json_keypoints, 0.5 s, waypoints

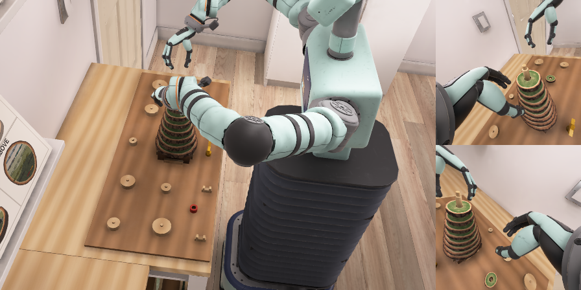R 474 -107 246, -13 39 -91, 95 31 0, 33, tips 12 17 104, 20 62 105, 6 62 106. L 467 79 237, -19 -33 -92, -85 53 -1, 56, tips 13 -5 105, 18 -74 106, 3 -74 106. Base. Camera 347 1019 1083, -2 -69 -72, -99 -8 10
{"right": {"points": [489.4, -153.5, 355.5, 449.1, -115.5, 245.8, 499.1, -99.0, 245.8], "thumb": [12.4, 16.7, 104.1], "index": [20.0, 61.9, 105.3], "middle": [5.6, 61.9, 105.5]}, "left": {"points": [490.5, 118.3, 348.3, 434.6, 98.7, 237.1, 499.6, 58.5, 237.8], "thumb": [13.0, -5.2, 104.8], "index": [18.0, -74.4, 105.7], "middle": [3.1, -74.0, 105.6]}, "base": [0.0, 0.0, 0.000]}

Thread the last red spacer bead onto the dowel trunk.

{"right": {"points": [489.5, -152.6, 355.5, 449.1, -114.7, 245.8, 499.3, -98.2, 245.8], "thumb": [12.5, 16.4, 104.1], "index": [20.0, 61.4, 105.3], "middle": [5.5, 61.9, 105.6]}, "left": {"points": [431.3, 236.6, 228.1, 370.7, 236.8, 116.5, 427.8, 176.0, 116.5], "thumb": [13.0, -1.4, 104.8], "index": [18.0, -77.1, 105.7], "middle": [3.2, -77.7, 105.6]}, "base": [0.0, 0.1, 0.000]}
